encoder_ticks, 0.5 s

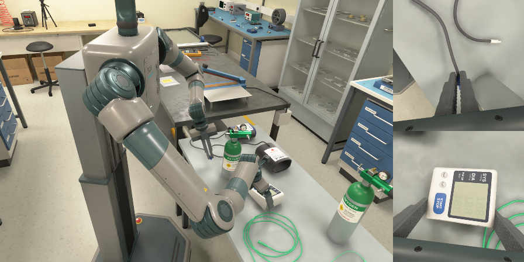R joints 46 22 -82 94 -147 64 -139, 591 1 32, 35 24 -91, 57 -82 0, 120. L joints 28 54 -84 136 15 -78 11, 346 210 60, 31 -11 -94, 92 28 27, 7. Torso joints 888. Base. Camera 358 -835 918, -7 82 -56, 99 11 4
2575,2299,1117,3122,371,2780,471,120,2364,2659,1095,3599,2221,1165,2168,7,888,0,0,2048

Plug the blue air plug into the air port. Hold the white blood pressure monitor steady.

2575,2298,1116,3121,371,2780,470,110,2482,2777,1070,3582,2263,1370,1925,0,889,0,0,2048
